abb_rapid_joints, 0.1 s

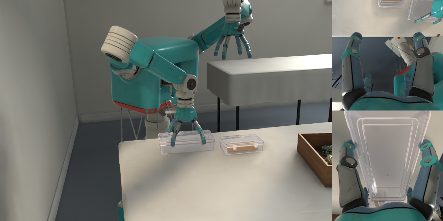R joints 107 74 -117 132 90 -57 -14, 351 -278 45, -1 0 -100, 6 100 -1, 126, tips 0 -80 118, 81 0 118, 0 81 118, -81 0 118. L joints 122 25 -70 71 -64 103 -13, 418 -29 332, 0 0 -100, 0 -100 0, 126, tips 0 73 123, 73 0 123, 0 -73 123, -73 0 123. Torso joints 327. Camera 1031 -1319 528, -57 77 -29, 81 58 -4
T_ROB_R: MoveAbsJ [107.3,74.3,-116.9,131.7,90.0,-57.3,-13.9], vmax, fine, tool0;
T_ROB_R: g_MoveTo 126.1;
T_ROB_R: Set_thumb [0.0,-80.0,118.4];
T_ROB_R: Set_index [80.8,0.0,117.8];
T_ROB_R: Set_middle [0.0,80.9,117.6];
T_ROB_R: Set_ring [-80.6,0.0,117.8];
T_ROB_L: MoveAbsJ [121.8,24.9,-69.7,71.2,-64.5,102.9,-12.9], vmax, fine, tool0;
T_ROB_L: g_MoveTo 126.1;
T_ROB_L: Set_thumb [0.0,72.7,123.1];
T_ROB_L: Set_index [72.8,0.0,123.1];
T_ROB_L: Set_middle [0.0,-72.8,123.1];
T_ROB_L: Set_ring [-72.8,0.0,123.1];
Set_torso [326.8];

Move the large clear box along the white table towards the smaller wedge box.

T_ROB_R: MoveAbsJ [106.6,73.8,-117.6,131.4,89.0,-56.3,-13.6], vmax, fine, tool0;
T_ROB_R: Set_thumb [0.0,-62.1,124.6];
T_ROB_R: Set_index [47.7,-2.0,126.8];
T_ROB_R: Set_middle [0.0,52.7,126.7];
T_ROB_R: Set_ring [-48.2,-2.0,126.8];
T_ROB_L: MoveAbsJ [121.9,24.8,-69.7,71.0,-64.4,103.0,-13.0], vmax, fine, tool0;
Set_torso [325.9];
